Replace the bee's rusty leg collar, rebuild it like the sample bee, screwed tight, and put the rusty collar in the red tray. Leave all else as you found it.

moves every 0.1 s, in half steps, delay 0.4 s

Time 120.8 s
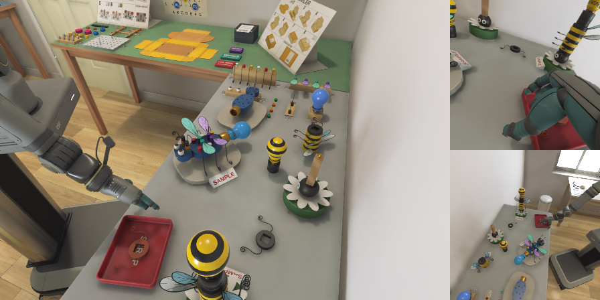C544 R450632342529590533577499436040t512503605i512575605m505537562e371527348

B559473500
B562472500
B562471500
B560472501
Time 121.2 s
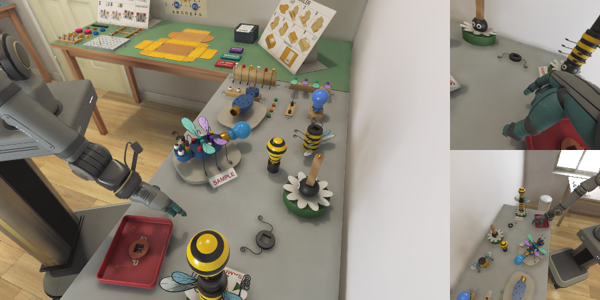C544 R469633337528590533577500436040t512503605i512575605m505537562e388527344

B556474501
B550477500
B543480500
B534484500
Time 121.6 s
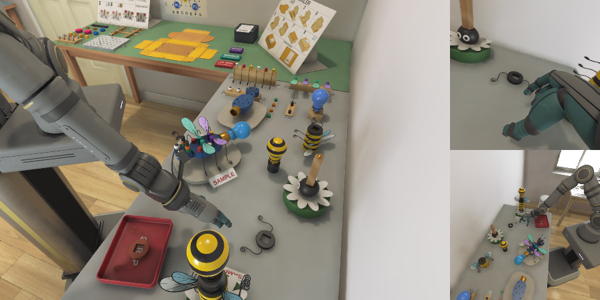C544 R493633331528590533577500436040t512503605i512575605m505537562e415527337

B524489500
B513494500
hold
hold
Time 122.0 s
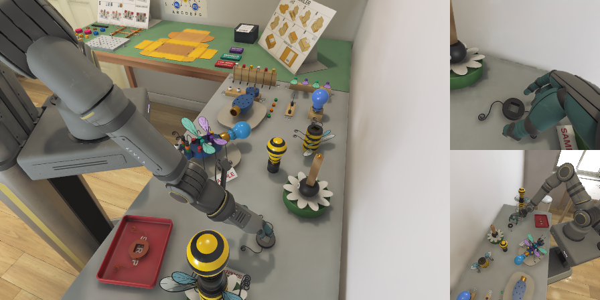C544 R519633324528590533577500436040t512503605i512575605m505537562e438527331

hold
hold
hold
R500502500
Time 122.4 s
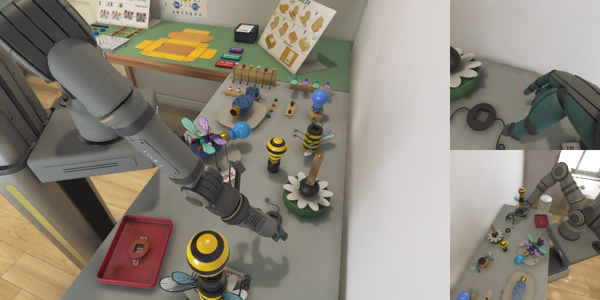C544 R524633323528590533577500436040t512503605i512575605m505537562e445527329

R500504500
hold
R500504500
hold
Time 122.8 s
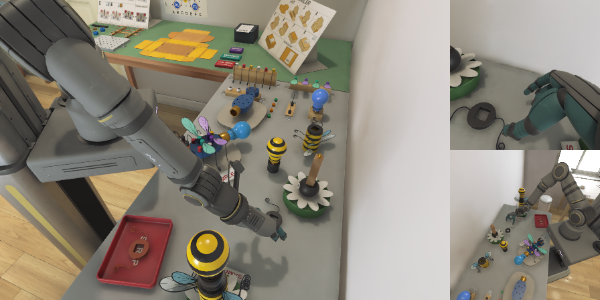C544 R523633323528590533577500436040t512503605i512575605m505537562e445527329

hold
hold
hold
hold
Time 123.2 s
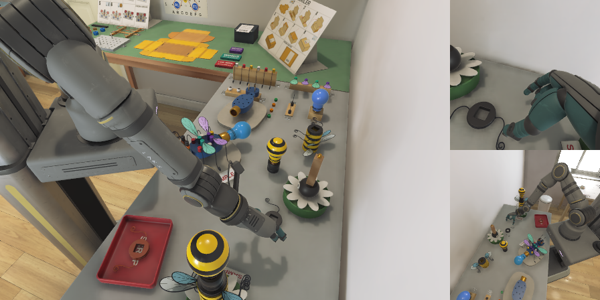C544 R523633323528590533577500436040t512503605i512575605m505537562e445528329

R504490508
R509482518500498500500
R518488543
R527500567
R530510571500498500500
R525512559
R516508535500498500500
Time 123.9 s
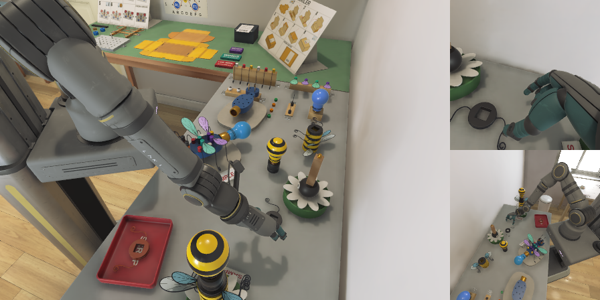C544 R524633324528590533577500436040t512503605i512575605m505537562e445527329

R509504518
hold
hold
hold
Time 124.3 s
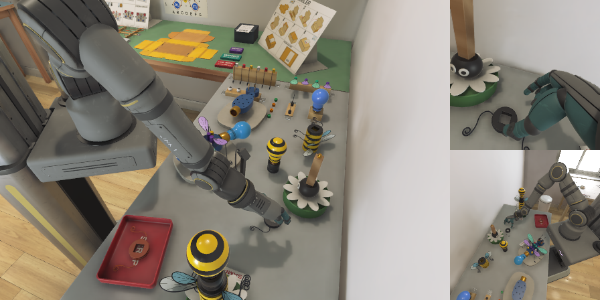C544 R528633333528590534578500437040t512503605i512575605m505537562e452525335

hold
R500510500
R500524500
R500544500
R500558500
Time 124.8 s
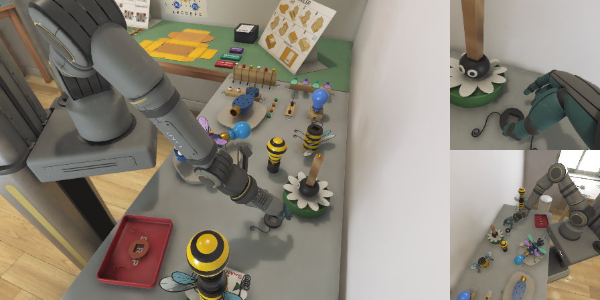C544 R529634336528590534578500437040t512503605i512575605m505537562e454526336

R500556500
R502544500
R502526502
hold
